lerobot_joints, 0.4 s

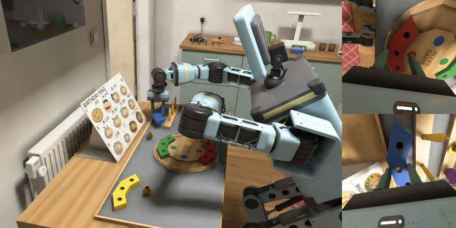R joints 127 30 -93 57 92 -88 112, 683 -283 66, 0 0 -100, -100 -8 -1, 44. L joints 138 12 -102 118 -85 76 14, 375 -8 69, 1 -1 -100, 100 1 1, 56. Torso joints 248. Base. Camera 330 1111 781, 18 -88 -45, -98 -21 3
{"right_j1.pos": 126.8, "right_j2.pos": 30.2, "right_j3.pos": -92.7, "right_j4.pos": 56.8, "right_j5.pos": 91.7, "right_j6.pos": -87.6, "right_j7.pos": 111.7, "right_grip.pos": 40, "left_j1.pos": 138.2, "left_j2.pos": 12.0, "left_j3.pos": -101.7, "left_j4.pos": 117.8, "left_j5.pos": -84.5, "left_j6.pos": 76.2, "left_j7.pos": 14.4, "left_grip.pos": 50, "t1.pos": 248.0, "forward.pos": 0.0, "left.pos": 0.0, "turn_left.pos": 0.0}

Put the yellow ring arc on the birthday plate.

{"right_j1.pos": 133.8, "right_j2.pos": 29.4, "right_j3.pos": -90.5, "right_j4.pos": 68.0, "right_j5.pos": 94.8, "right_j6.pos": -95.4, "right_j7.pos": 108.9, "right_grip.pos": 31, "left_j1.pos": 138.5, "left_j2.pos": 26.3, "left_j3.pos": -102.5, "left_j4.pos": 113.6, "left_j5.pos": -83.1, "left_j6.pos": 79.3, "left_j7.pos": -5.0, "left_grip.pos": 53, "t1.pos": 248.0, "forward.pos": -0.1, "left.pos": 0.1, "turn_left.pos": 0.0}
